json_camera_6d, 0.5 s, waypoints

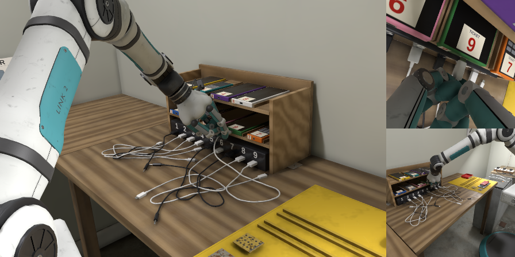R 74 16 1039, 66 66 35, 21 29 -93, 4, tips 0 -3 141, -21 7 91, 6 12 148, 13 2 116, 11 -9 115. Base. Camera 459, -7 -94 -34
{"arm": {"position": [0.074, 0.016, 1.039], "rotation": [0.719, -0.693, -0.051, 0.212, 0.289, -0.934], "gripper": 0.004, "thumb": [0.000, -0.003, 0.141], "index": [-0.021, 0.007, 0.091], "middle": [0.006, 0.012, 0.148], "ring": [0.013, 0.002, 0.116], "little": [0.011, -0.009, 0.115]}, "base": [0.000, 0.000, 0.000]}

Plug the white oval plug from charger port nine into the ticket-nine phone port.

{"arm": {"position": [0.079, 0.014, 1.040], "rotation": [0.711, -0.701, -0.051, 0.211, 0.282, -0.936], "gripper": 0.000, "thumb": [0.000, -0.003, 0.140], "index": [-0.020, 0.007, 0.093], "middle": [0.006, 0.008, 0.146], "ring": [0.012, -0.004, 0.110], "little": [0.013, -0.003, 0.109]}, "base": [0.000, 0.000, 0.000]}
